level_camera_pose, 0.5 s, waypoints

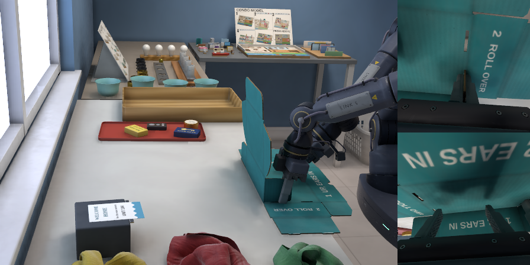R 271 562 1340, -71 69 -11, 13 -3 -99, 80. L 244 580 1182, -16 99 -2, 12 0 -99, 2. Base. Camera 596, 1 33 94, 100 -4 0
R568641585429569489513497401080 L561645546484599498512500401002 B500500500

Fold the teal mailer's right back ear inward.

R559634607445581478514482403080 L561647546486599499512501401000
